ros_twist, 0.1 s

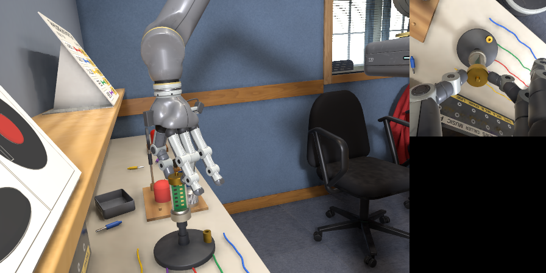R 642 23 202, 0 1 -100, -67 74 1, 33, tips 0 -30 175, 30 102 174, 0 27 177, -30 102 174. Base. Camera 587 651 430, -2 -97 -23, -100 4 -8

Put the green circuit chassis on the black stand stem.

twist: {linear: {x: 0.000, y: 0.000, z: 0.000}, angular: {x: -0.04, y: 0.06, z: -2.22}}
gripper: {position: 0.019}
thumb: {thumb_x: 0.000, thumb_y: 0.000, thumb_z: 0.000}
index: {index_x: 0.000, index_y: 0.000, index_z: 0.000}
middle: {middle_x: 0.000, middle_y: 0.000, middle_z: 0.000}
ring: {ring_x: 0.000, ring_y: 0.000, ring_z: 0.000}
cmd_vel: {linear: {x: 0.000, y: 0.000}, angular: {z: 0.00}}
